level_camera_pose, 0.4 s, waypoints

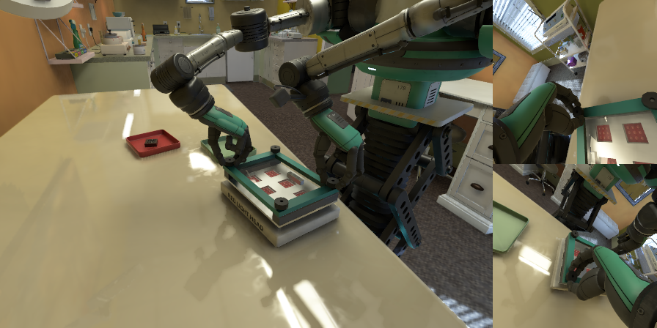R -36 285 553, 0 100 0, 97 0 26, 16, tips 14 31 124, 24 62 125, 6 61 125, -10 43 56, -22 41 51. L 176 285 467, 0 100 0, -80 0 60, 15, tips 19 -32 124, 24 -63 125, 5 -60 124, -10 -42 56, -22 -42 51. Base. Camera 380, 0 47 88, 100 -1 0
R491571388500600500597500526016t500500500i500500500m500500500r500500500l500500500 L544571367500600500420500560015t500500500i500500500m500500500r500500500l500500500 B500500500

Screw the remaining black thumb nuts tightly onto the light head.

R491571388499600499599500490001t506519494i498490497m499491496 L544571367501600500486500599001t496477491i498512496m501509496
